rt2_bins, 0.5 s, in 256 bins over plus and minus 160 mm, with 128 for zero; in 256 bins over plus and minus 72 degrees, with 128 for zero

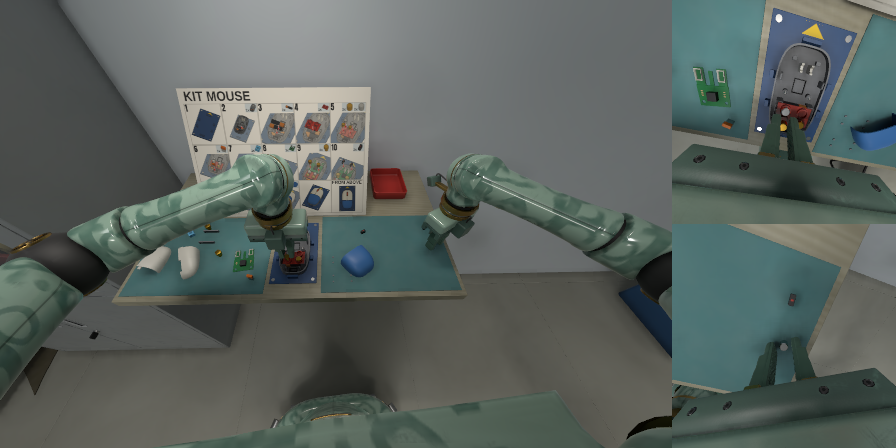R 461 -292 19, 0 0 -100, 42 -91 0, 22. L 450 75 52, 0 0 -100, -8 -100 0, 11. Base. Head -6 51. Camera 166 -8 487, 63 -7 -77, -11 -99 0

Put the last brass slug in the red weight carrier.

0 128 128 128 128 128 128 204 128 128 120 128 128 128 236 128 128 128 128 128
